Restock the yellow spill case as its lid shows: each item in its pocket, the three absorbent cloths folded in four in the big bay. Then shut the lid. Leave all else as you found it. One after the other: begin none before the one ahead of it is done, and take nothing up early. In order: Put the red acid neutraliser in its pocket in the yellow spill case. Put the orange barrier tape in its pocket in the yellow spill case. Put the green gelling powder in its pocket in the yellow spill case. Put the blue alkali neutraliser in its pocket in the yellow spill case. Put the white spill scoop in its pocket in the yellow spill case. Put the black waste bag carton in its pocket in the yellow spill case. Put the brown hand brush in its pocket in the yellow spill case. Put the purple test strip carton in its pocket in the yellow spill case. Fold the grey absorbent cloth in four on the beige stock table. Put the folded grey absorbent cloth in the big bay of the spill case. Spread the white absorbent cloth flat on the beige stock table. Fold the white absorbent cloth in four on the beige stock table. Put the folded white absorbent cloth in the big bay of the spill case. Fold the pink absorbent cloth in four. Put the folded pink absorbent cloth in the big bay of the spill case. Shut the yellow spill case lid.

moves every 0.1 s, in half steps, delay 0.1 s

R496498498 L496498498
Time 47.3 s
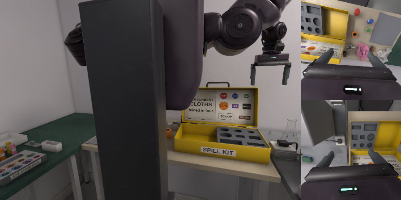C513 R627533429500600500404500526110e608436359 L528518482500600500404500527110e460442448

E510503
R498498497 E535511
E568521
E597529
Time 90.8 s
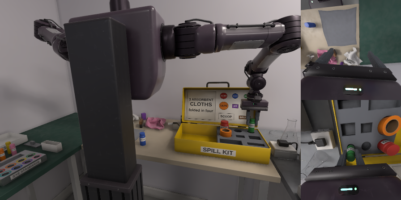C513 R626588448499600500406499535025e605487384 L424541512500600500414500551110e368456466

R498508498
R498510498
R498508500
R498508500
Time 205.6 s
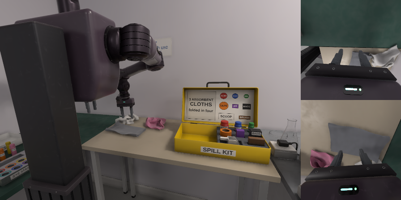C513 R454591512504600501403504523052e504500464 L392577517502600504538496592050e332479481

R488496496500526504500 L462484485
R490496497500522504500 L470486488496498501500
R493496499501516502500 L479490491
R497496499501508502500 L489494494
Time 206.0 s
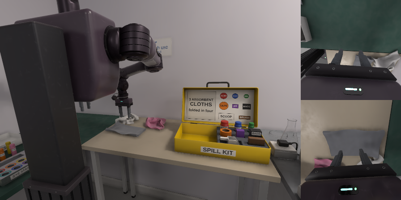C513 R451590512501600500410501543052e503501464 L384574515500600501536499593050e326479475

hold
hold
hold
hold
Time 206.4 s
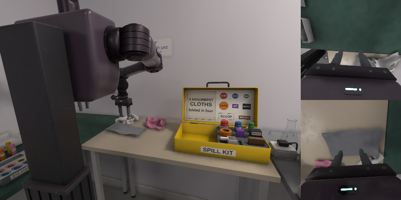C513 R450590512500600500411500546052e503502464 L382573514500600500536500593050e325479474

R499512498500498500500
R496526501
R495538504500496500500
R494546507500494500500
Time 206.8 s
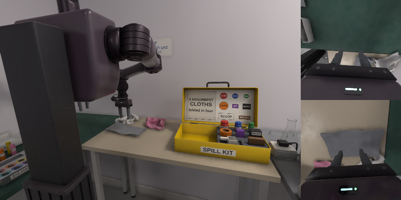C513 R450593512500600500411500545052e501503464 L382573514500600500536500593050e325479474

R496550506500496500500
R495550504
R498550501502498499500
R501548497
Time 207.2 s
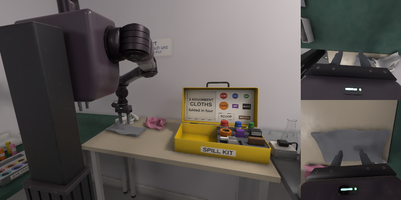C513 R448604514500600499410501543052e495508463 L382573514500600500536500593050e325479474

R501538497
R501524497
R500510496
R503502497
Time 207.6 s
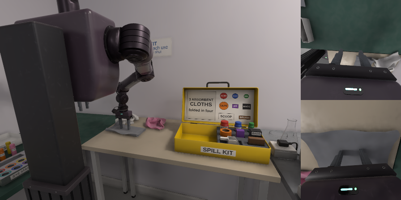C513 R448613514501600500409501542052e490513462 L382573514500600500536500593050e325479474

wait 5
R503498497
hold
hold
hold
R502500495
R502502495
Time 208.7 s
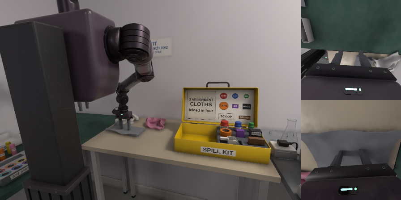C513 R448613515501600500409501542052e491513462 L382573514500600500536500593050e325479474

R503502497
R501502497
R503504497
hold
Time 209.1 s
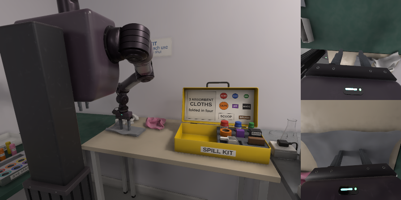C513 R448614514501600500409501542052e490513462 L382573514500600500536500593050e325479474

hold
hold
R503502497500500500490
R503504497500500500490
R503504497500500500490
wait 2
R502504495500500500490
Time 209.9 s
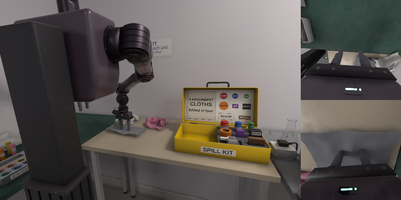C513 R448614515500600500409500542043e490513462 L382573514500600500536500593050e325479475

R502504495500500500490
R502504495500500500490
hold
R503504497500502500490
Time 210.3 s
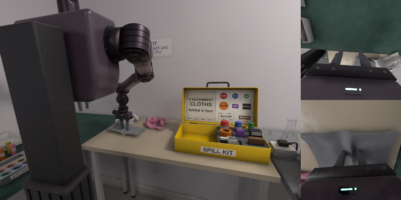C513 R448614514500600500409500541033e490513462 L382573514500600500536500593050e325479475

R503504497500502500490
R502504495500500500490
hold
R503504497500500500490
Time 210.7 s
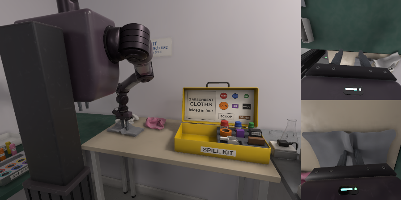C513 R448614514501600500409501542024e490513462 L382573514500600500536500593050e325479475

R503504497500500500490
R501504497501500502492
R501504497501500502492
R502506495500500500494
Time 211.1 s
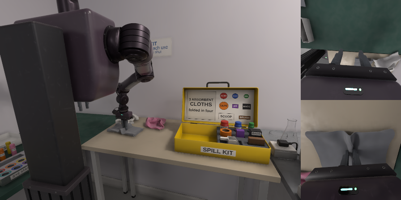C513 R449614515500600500409500542012e490513462 L382573514500600500536500593050e325479475

R500506496500500500494
R500504496500502500495
R500504496500502500495
R502506495500500500495
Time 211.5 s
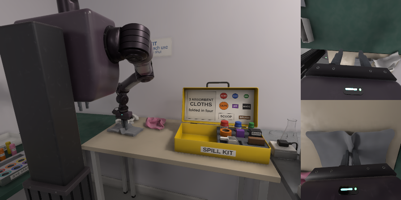C513 R449614514501600500409501542010e490513462 L382573514500600500536500593050e325479475

hold
R500504496
hold
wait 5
R500490496
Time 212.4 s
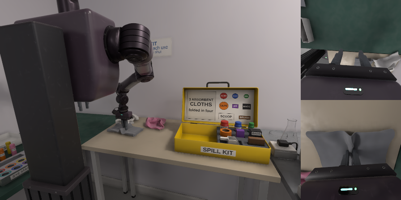C513 R448614514501600500409501542010e490513462 L382573514500600500536500593050e325479475

R500480494499500503500
R499470492
R498460490
R498454490
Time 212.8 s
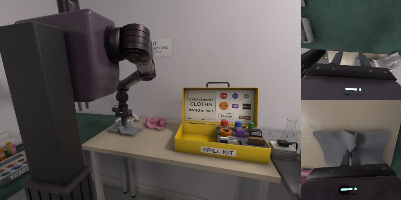C513 R448609514500600500409500542009e493512462 L382573514500600500536500593050e325479474

R496454489501502502500
R498456490
R498456490
R498456490
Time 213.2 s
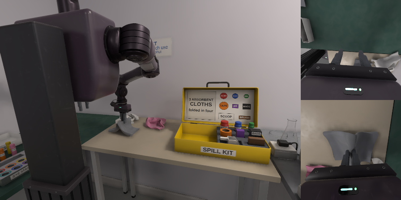C513 R447599512499600500409499543009e498508463 L382573514500600500536500593050e325479474

R496456491
R496456489e501472508
R497454488e503468507
R497456488e501464508
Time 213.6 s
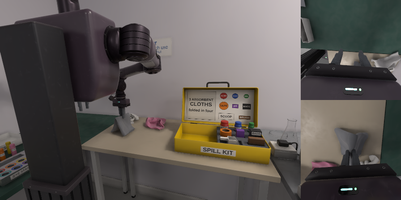C513 R446589510499600500409499542009e501503464 L382573514500600500536500593050e325479474

R497458488e497460510
R498460490e497460508
R498464490e498464505
R499470492e497474503
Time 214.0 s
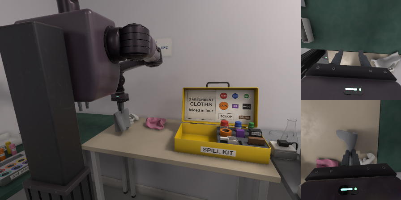C513 R445580509499600500410499543009e502495465 L382573514500600500536500593050e325479474

R500478494e493482505
R500488496
hold
hold
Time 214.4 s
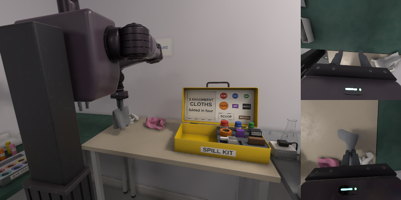C513 R445576508499600500410499543009e503490465 L382573514500600500536500593050e325479474

hold
hold
L501498497
hold
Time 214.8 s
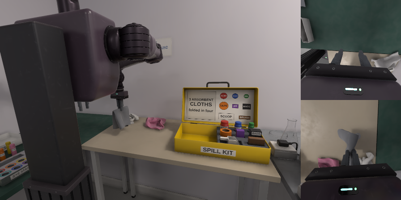C513 R445576508499600500410499543009e503490465 L382573514500600500536500593050e325479474

hold
hold
hold
hold
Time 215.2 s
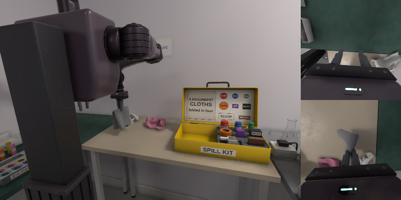C513 R445576508499600500410499543009e503490465 L382573514500600500536500593050e325479474

hold
hold
hold
hold
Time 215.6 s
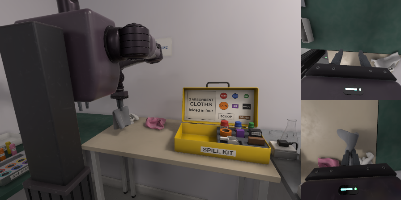C513 R445577508499600500410499543009e503490465 L382573514500600500536500593050e325479474

hold
hold
hold
hold
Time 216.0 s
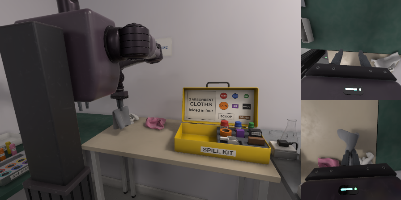C513 R445577508499600500410499543009e503490465 L382573514500600500536500593050e325479474

hold
hold
hold
hold
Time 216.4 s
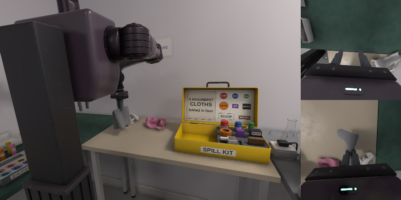C513 R445576508499600500410499543009e503490465 L382573514500600500536500593050e325479474

hold
R515498488
R527498481500498500500
R539498474e539510489
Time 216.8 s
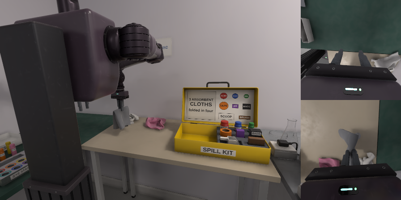C513 R447576507499600500409499542009e504490465 L382573514500600500536500593050e325479474

R546498469499498498500e543514485
R549500467e546510482
R548498468498498501500
R548498468498498501500
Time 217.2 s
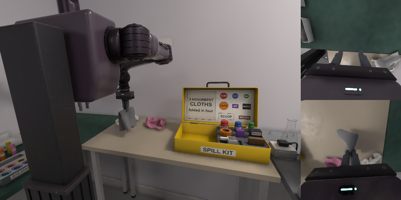C513 R457577501499600500409500541009e515492462 L382573514500600500536500593050e325479474

R548500468500498500500e543494479
R548500468500496500500e539482480
R549498467e541474477
R549498467499498498500e536476477
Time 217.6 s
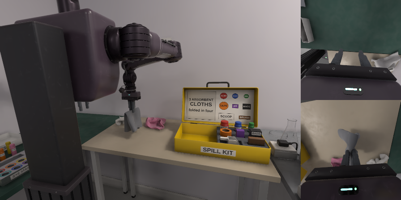C513 R467577494499600500408499539009e526490456 L382573514500600500536500593050e325479474

R548498468e535474475 Le507496506
R548500468500498500500e536472473
R548500468500496500500e539482469
R548498468e539492467
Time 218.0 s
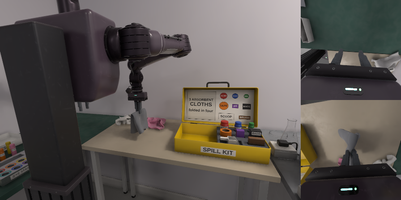C513 R478577488500600500407500537009e535484450 L382573514500600500536500593050e325479474

R549500467e535496464 Le507504506
R549500467499498498500
R548498468499496498500
R548498468
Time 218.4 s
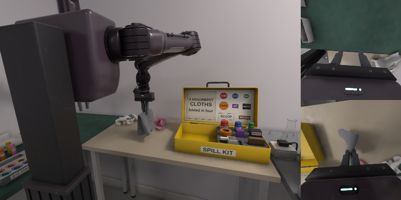C513 R488577481500600500407500536009e543483442 L382573514500600500536500593050e325479474

R548500470500498500500
R549500472
R550500474
R551502476
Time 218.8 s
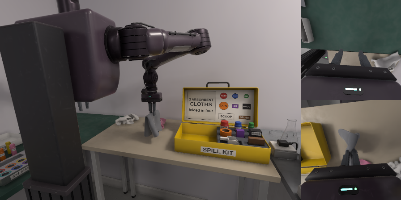C513 R499577475500600500406500535009e551483431 L382573514500600500536500593050e325479474

R551502477e522496457
R551502477e520492458
R552500479
R554502479
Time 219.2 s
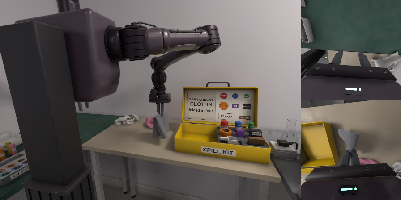C513 R511577471500600500406500535009e556483421 L382573514500600500536500593050e325479474

R551504477
R550504480
R552506479
R549512478
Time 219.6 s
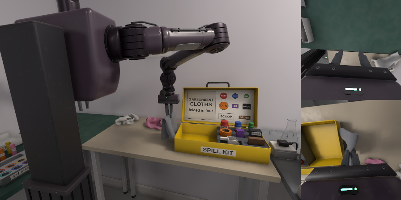C513 R523579466500600500406500535009e560483410 L382573514500600500536500593050e325479475

R548518479
R546522481
R545524482
R545526482
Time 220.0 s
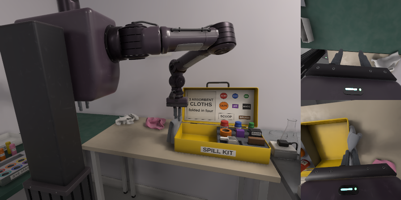C513 R533583462500600500406500535009e561485402 L382573514500600500536500593050e325479475

R544526480
R544524480
R545526482
R546526480
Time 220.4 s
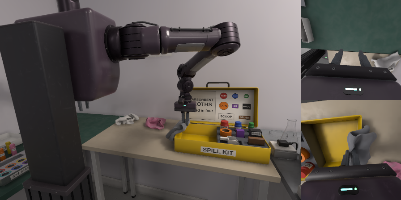C513 R544589459500600500406500535009e562487396 L382573514500600500536500593050e325479475

R544526480
R542530481
R541530484
R539532484
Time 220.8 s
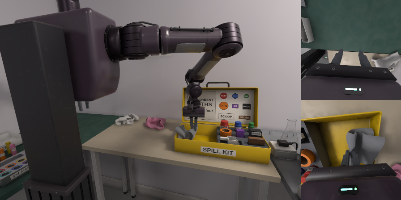C513 R554596455500600499406500535009e562488392 L382573514500600500536500593050e325479475

R535534486
R531534486
R527530487
R522524489
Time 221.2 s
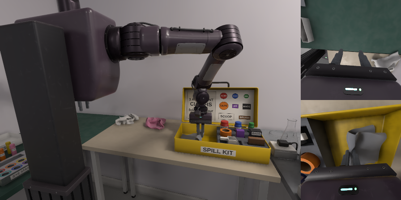C513 R562604452500600499406500535009e562489392 L382573514500600500536500593050e325479475

R516518491
R507508495
hold
hold
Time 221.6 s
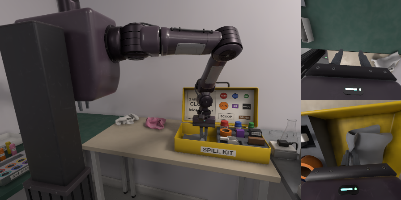C513 R565607451500600500406500535009e562491393 L382573514500600500536500593050e325479475

R499498498
hold
R497498499
R496498500
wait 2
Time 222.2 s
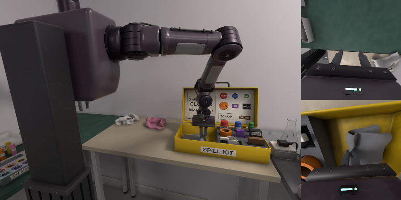C513 R564607451500600500406500535009e562491393 L382573514500600500536500593050e325479475

hold
R501500497500498500535
R503500497
R505500496
R507498495
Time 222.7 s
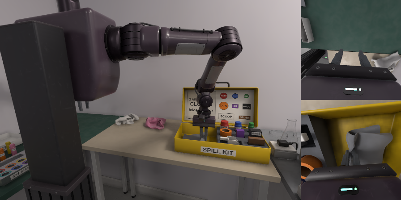C513 R565607451500600500406500534009e562491393 L382573514500600500536500593050e325479475

R509498494
R507500495
R505500496
R503500497
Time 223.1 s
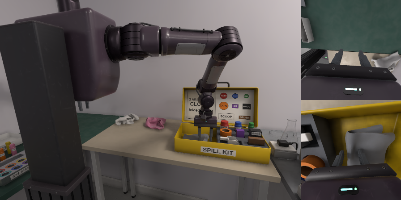C513 R567608450500600500406500534044e562491393 L382573514500600500536500593050e325479475

hold
hold
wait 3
R503492497
R507486495
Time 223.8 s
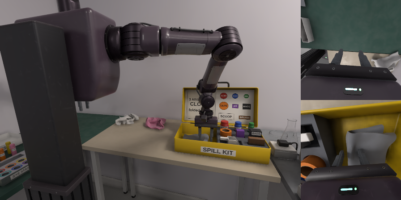C513 R567608450500600499406500534044e562491393 L382573514500600500536500593050e325479475

R510482492
R512478493502502499500
R510476494
R509476494
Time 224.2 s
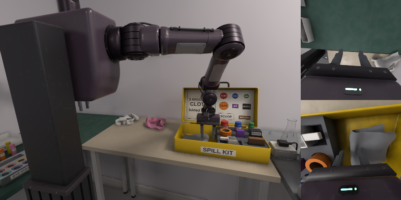C513 R570604449500600500406500535044e562490390 L382573514500600500536500593050e325479475

R507476495
R505474496
R503472497
R500472496
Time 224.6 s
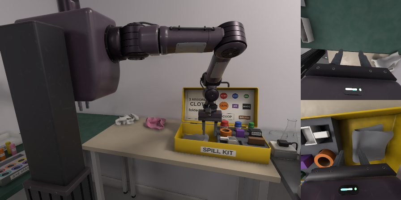C513 R571598448500600500406500535044e562488386 L382573514500600500536500593050e325479475

R497472499
R494474502
R494476500
R494478500
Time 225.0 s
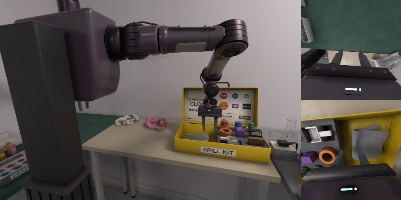C513 R571593448500600500406500535044e562488384 L382573514500600500536500593050e325479475

R494482500
R496486500
hold
hold
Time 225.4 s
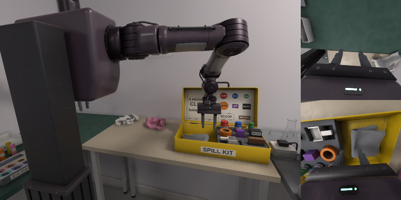C513 R570589449500600500406500535044e561487382 L382573514500600500536500593050e325479475

hold
R492500501500492500492
R486500503500482500500
R481500507500472500500
R478500509500468500500
